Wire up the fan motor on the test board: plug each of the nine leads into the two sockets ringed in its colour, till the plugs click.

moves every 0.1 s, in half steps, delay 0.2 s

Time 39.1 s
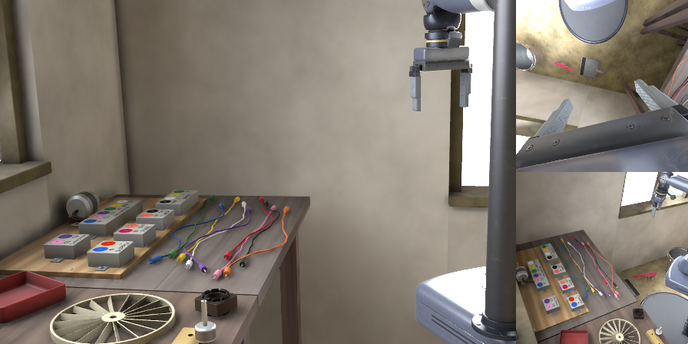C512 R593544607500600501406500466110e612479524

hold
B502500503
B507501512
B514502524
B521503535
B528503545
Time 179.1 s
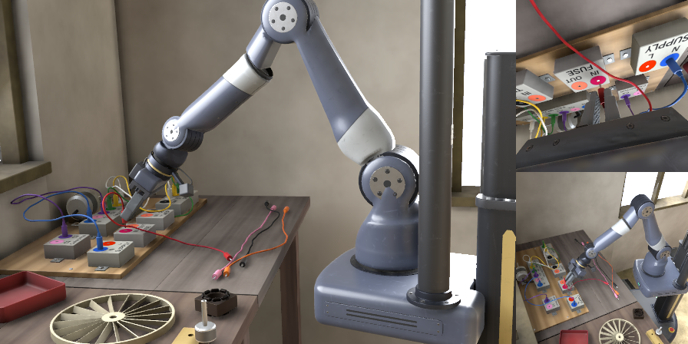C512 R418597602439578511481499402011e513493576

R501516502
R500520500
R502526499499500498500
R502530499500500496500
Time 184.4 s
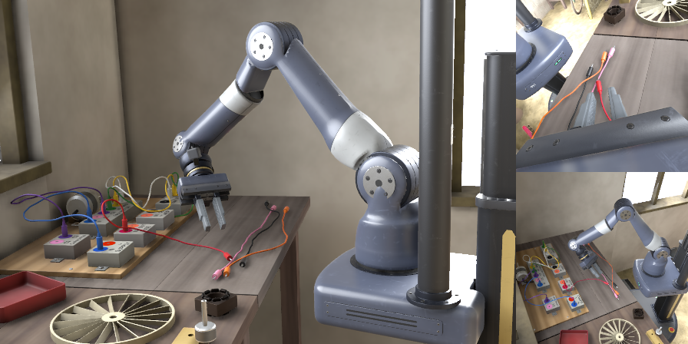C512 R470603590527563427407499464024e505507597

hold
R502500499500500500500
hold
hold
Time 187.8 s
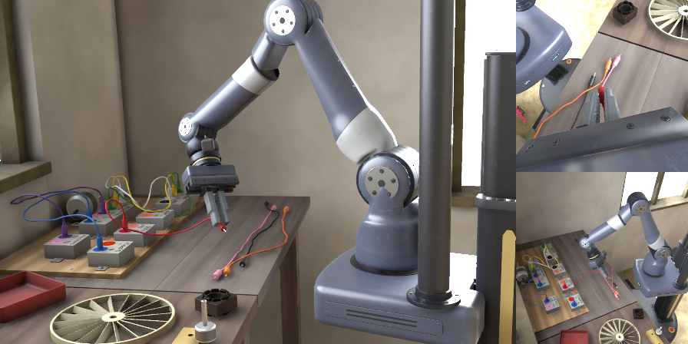C512 R472594580520581445414487451011e518492582

R464450501522484524500
R457456501521484525500
R450466500521484525500
R445472500522484524500
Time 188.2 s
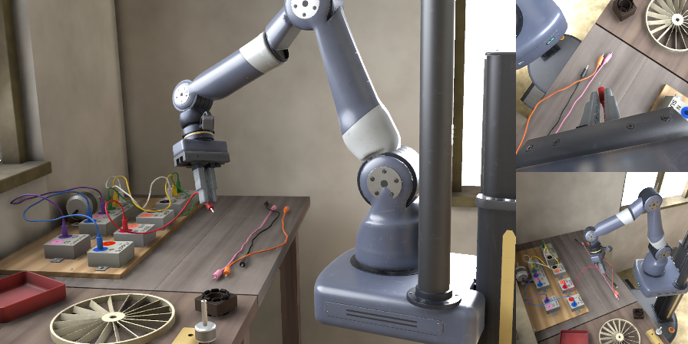C512 R466584580511590459422482439011e525488576

R443478499522484524500
R439482501521484525500
R439486501521484525500
R436488500522484524500
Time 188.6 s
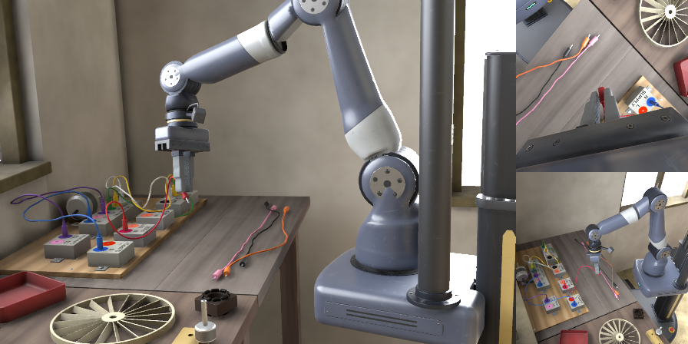C512 R453578580498597475435480427011e527486571

R438492499522484524500
R436496500522484527500
R437498502521484525500
R437502502522484524500
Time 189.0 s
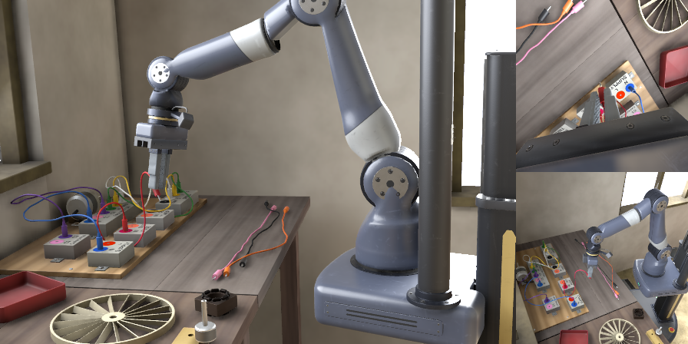C512 R439576580482598490448482416011e526486568

R436508500523484526500
R439516501522484527500
R448526501521484525500
R457538501521484525500
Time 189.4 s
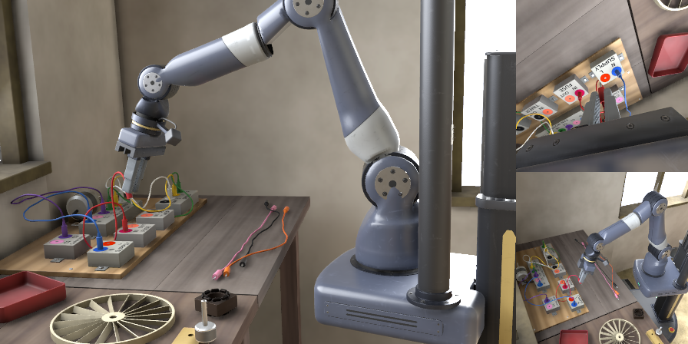C512 R425578580464593503462488408011e522487566

R469550501522484524500
R480556504521484523500
R488554502517488518500
R494544501509492513500
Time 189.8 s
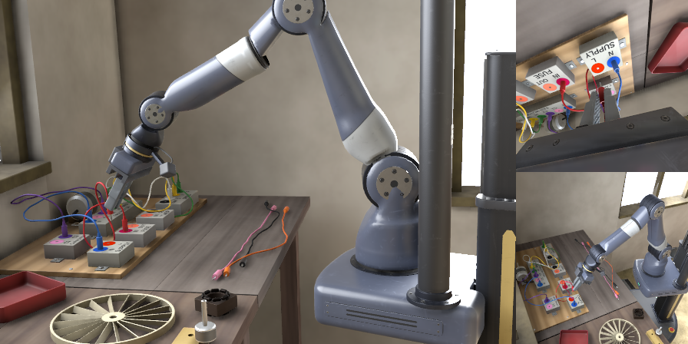C512 R415587580447584512475498403011e517490565

R498528501505496509500
R501516502502498504500
R503506501
R503502501
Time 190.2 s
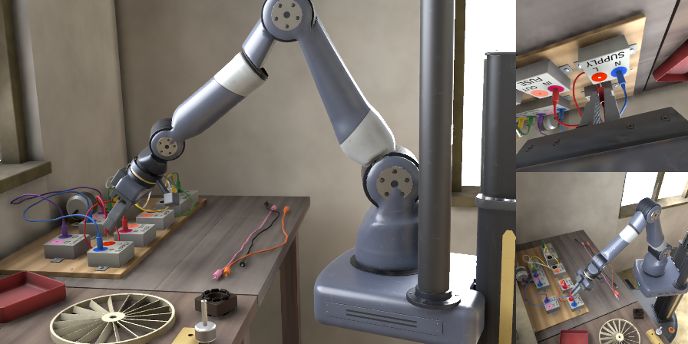C512 R414596580439578514480502402011e512493565

hold
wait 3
R504498503
hold
hold
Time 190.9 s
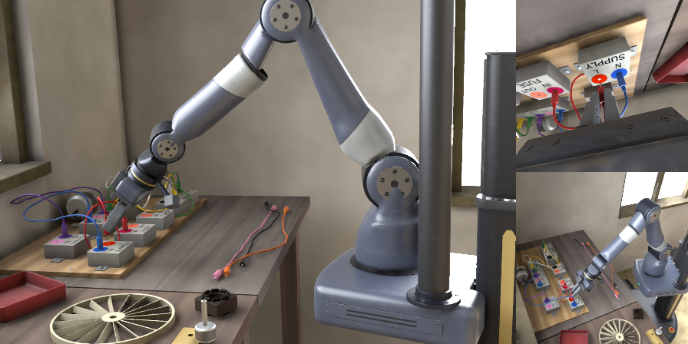C512 R414596580439578514481502402011e511493565

hold
R501500502
R500504500
R500508500499500498500
R500512500
R501518502
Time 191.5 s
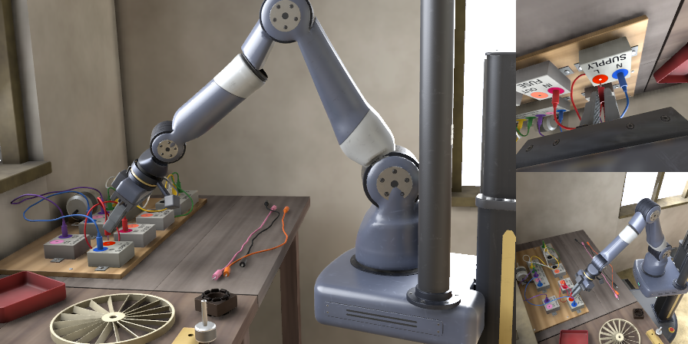C512 R414597580439578514481502402011e511493565

R503520501497500499500
R501528502498500496500
R503528501500500496500
R503530501
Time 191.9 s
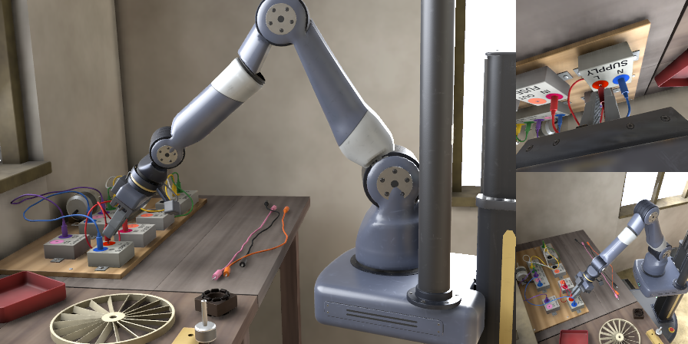C512 R413600580439578513481501402011e509495566

R503528501499500494500
R503530501
R503528501
R503516501499500494500
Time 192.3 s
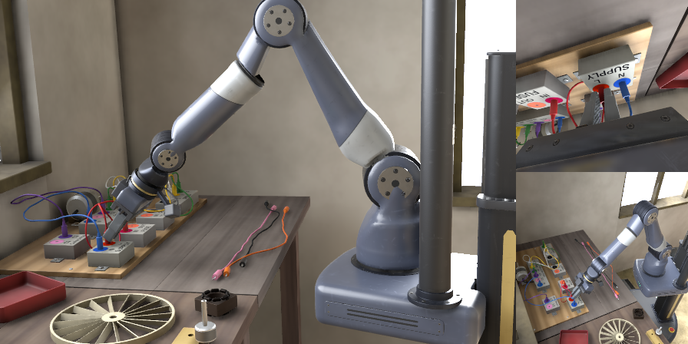C512 R413602580439578513481501402011e508495566

R503504501500500496500
R503498501501500497500
R501494502
R501496502
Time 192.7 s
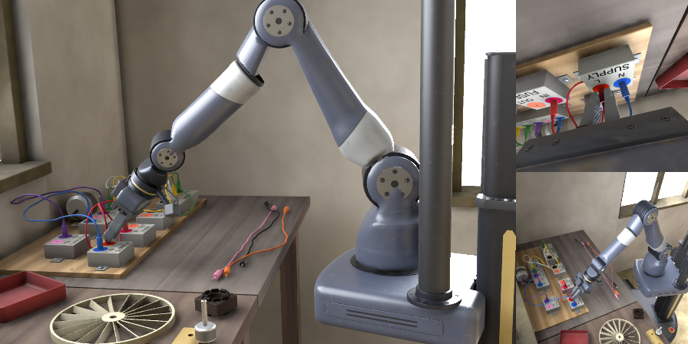C512 R413602580439578513481501402011e508495566

R503498501
hold
hold
R503498501500500500513
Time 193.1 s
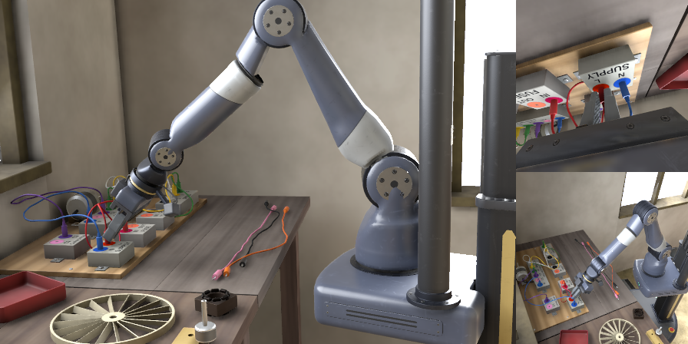C512 R413602580440579513481502402011e508495566

hold
hold
hold
R504496500
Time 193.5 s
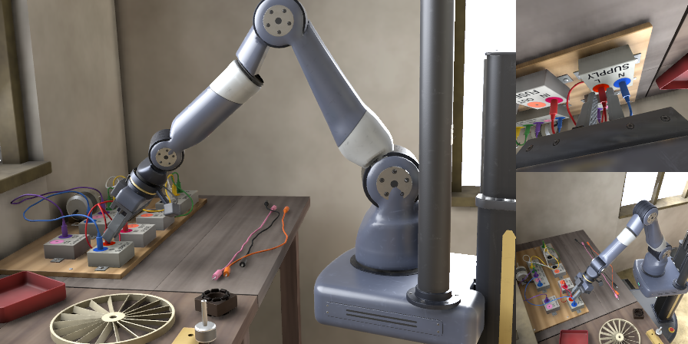C512 R414601580440579513481502402024e508495566

R511488499
R519476497497504499500
R528464494494506497500
R533458494488510491500
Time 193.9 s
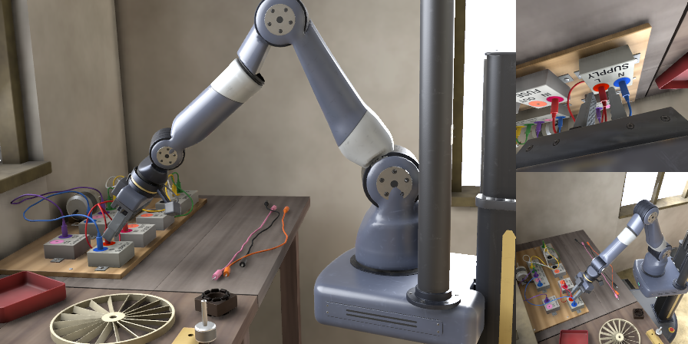C512 R414600580440579513481502402024e509494566

R533458494482516487500
R532460492477518483500
R530462493476520481500
R532468492475520479500
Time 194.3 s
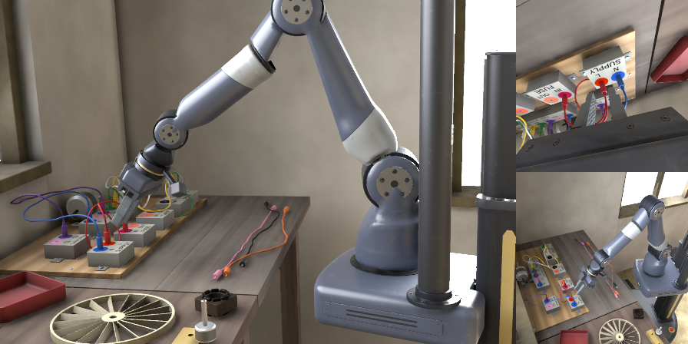C512 R421592578446583511473495404024e518489565

R536474492473520480500
R541482491474522482500
R544490492476520481500
R544496492475520479500
